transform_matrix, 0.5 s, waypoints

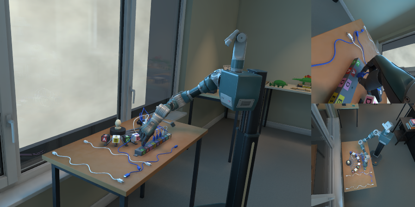R 589 -31 54, 25 -25 -94, 71 70 0, 3, tips 16 35 123, 16 60 126, 6 45 62, -10 43 56, -22 42 51. Base. Camera 959 1428 714, -27 -93 -26, -96 26 7
matrix: -0.655 0.714 0.247 0.589 0.670 0.700 -0.246 -0.031 -0.349 0.004 -0.937 0.054; gripper: 0.003; thumb: 0.016 0.035 0.123; index: 0.016 0.060 0.126; middle: 0.006 0.045 0.062; ring: -0.010 0.043 0.056; little: -0.022 0.042 0.051
base: 0.000 0.000 0.000

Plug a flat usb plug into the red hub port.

matrix: -0.657 0.716 0.236 0.586 0.670 0.698 -0.254 -0.032 -0.347 -0.009 -0.938 0.043; gripper: 0.000; thumb: 0.020 0.066 0.108; index: 0.023 0.024 0.107; middle: 0.006 0.045 0.063; little: -0.021 0.041 0.051
